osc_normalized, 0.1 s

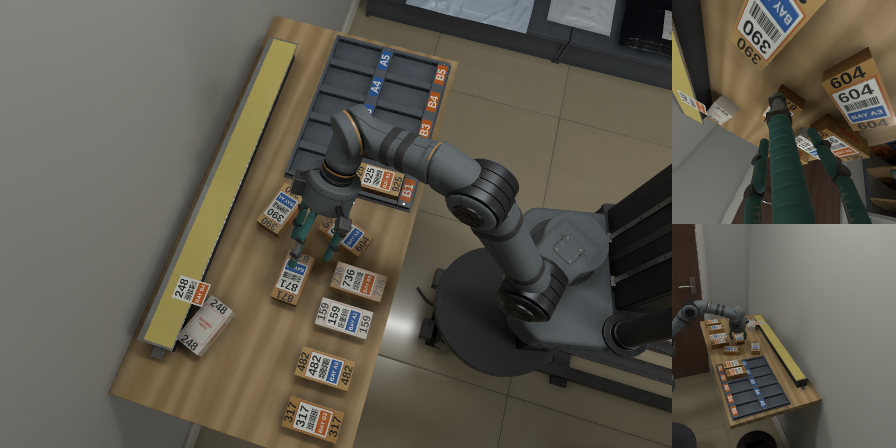R 609 73 19, 27 49 -83, -40 -73 -56, 80. Camera 516 374 1028, 3 -34 -94, -99 -10 0

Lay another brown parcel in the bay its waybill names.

[0.047, 0.100, -0.014, -0.003, -0.002, 0.088, -0.25]
